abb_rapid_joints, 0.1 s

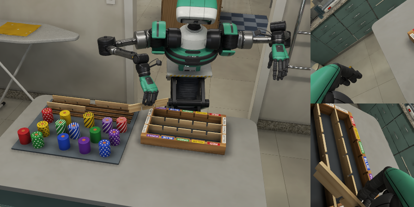R joints 90 74 -72 118 79 -64 9, 514 -241 141, 5 -12 -99, 82 56 -3, 1, tips 16 37 124, 21 54 126, 4 53 124, -13 50 121, -28 50 109. L joints 110 90 -64 119 89 -88 29, 443 363 293, 0 0 -100, -100 0 0, 96, tips 15 12 123, 21 -106 124, 4 -106 125, -13 -107 122, -28 -104 102. Torso joints 189. Base. Camera 1906 -221 1057, -83 0 -55, -1 100 2
T_ROB_R: MoveAbsJ [90.2,73.9,-71.6,118.4,78.5,-64.4,9.2], vmax, fine, tool0;
T_ROB_R: g_MoveTo 1.0;
T_ROB_R: Set_thumb [15.5,37.5,124.3];
T_ROB_R: Set_index [21.1,54.1,126.1];
T_ROB_R: Set_middle [4.1,53.0,123.9];
T_ROB_R: Set_ring [-12.8,49.6,121.3];
T_ROB_R: Set_little [-27.7,50.3,109.5];
T_ROB_L: MoveAbsJ [109.7,89.9,-64.3,119.3,88.6,-87.7,29.5], vmax, fine, tool0;
T_ROB_L: g_MoveTo 96.0;
T_ROB_L: Set_thumb [15.1,12.0,123.1];
T_ROB_L: Set_index [21.1,-105.7,124.2];
T_ROB_L: Set_middle [4.0,-106.2,125.3];
T_ROB_L: Set_ring [-12.5,-106.9,121.6];
T_ROB_L: Set_little [-28.1,-104.4,102.2];
Set_torso [189.3];
Set_base [0.0,0.0,0.0];

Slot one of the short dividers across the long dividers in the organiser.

T_ROB_R: MoveAbsJ [90.1,64.9,-71.1,114.3,80.0,-65.0,3.5], vmax, fine, tool0;
T_ROB_R: g_MoveTo 0.0;
T_ROB_R: Set_thumb [17.1,54.8,117.7];
T_ROB_R: Set_index [20.1,41.7,121.1];
T_ROB_R: Set_middle [4.2,51.4,123.2];
T_ROB_R: Set_ring [-11.6,46.6,120.4];
T_ROB_R: Set_little [-27.6,50.8,108.7];
Set_base [0.0,0.1,0.0];
